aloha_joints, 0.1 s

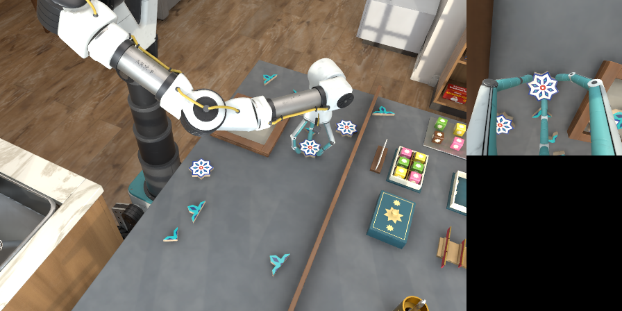R joints 60 3 -67 58 -127 89 61, 569 96 17, 0 0 -100, -98 22 0, 60, tips 0 -35 199, 31 17 199, -34 20 199. Torso joints 480. Base. Camera 726 -734 967, -29 56 -78, 89 47 0
[1.039, 0.059, -1.175, 1.008, -2.210, 1.553, 1.067, 0.35, 0.000, -0.035, 0.199, 0.031, 0.017, 0.199, -0.034, 0.020, 0.199, 0.480, 0.000, 0.000, 0.000]

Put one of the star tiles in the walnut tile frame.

[1.050, 0.066, -1.172, 1.030, -2.203, 1.572, 1.078, 0.26, 0.000, -0.029, 0.198, 0.024, 0.014, 0.198, -0.024, 0.014, 0.197, 0.480, 0.000, 0.000, 0.000]
